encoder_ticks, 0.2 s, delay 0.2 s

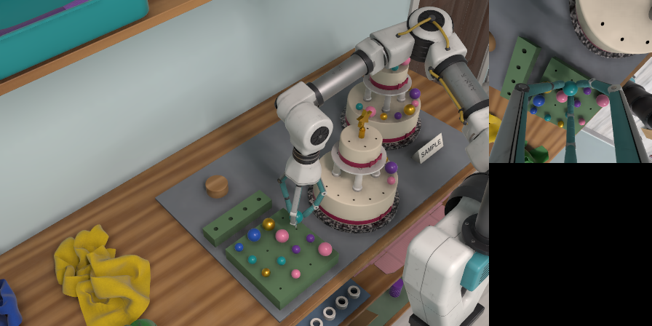R joints 115 25 -108 110 -77 72 79, 419 22 107, 4 6 -100, -100 -2 -4, 28, tips 0 -21 199, 17 10 200, -18 11 199. Torso joints 313. Camera -177 645 1158, 56 -44 -71, -65 -76 -4
3352,2337,818,3305,1174,2866,2950,28,0,-21,199,17,10,200,-18,11,199,313

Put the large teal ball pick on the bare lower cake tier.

3363,2419,832,3273,1199,2915,2793,13,0,-16,198,12,6,198,-14,8,198,313
